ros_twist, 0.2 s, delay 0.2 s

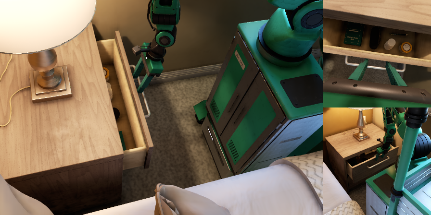R 701 -211 493, 31 0 -95, 0 -100 0, 66. Camera 942 508 1526, -25 -48 -84, -95 28 12

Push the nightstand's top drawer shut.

twist: {linear: {x: 0.170, y: 0.003, z: -0.003}, angular: {x: -0.01, y: -0.18, z: 0.00}}
gripper: {position: 0.066}
